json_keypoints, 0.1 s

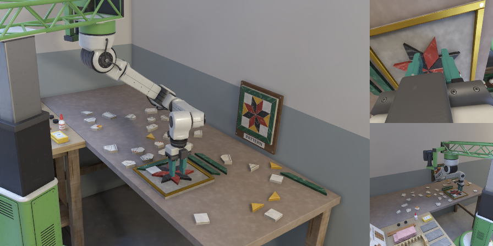R 358 -369 61, 0 0 -100, -90 44 0, 39. Base. Camera -898 -1069 897, 81 44 -40, 49 -87 5
{"arm": {"points": [358.0, -368.5, 181.2, 384.7, -381.5, 61.3, 331.4, -355.6, 61.2]}, "base": [0.0, 0.0, 0.000]}

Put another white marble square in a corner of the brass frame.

{"arm": {"points": [328.7, -404.3, 192.0, 364.2, -424.9, 72.0, 293.2, -383.6, 72.0]}}
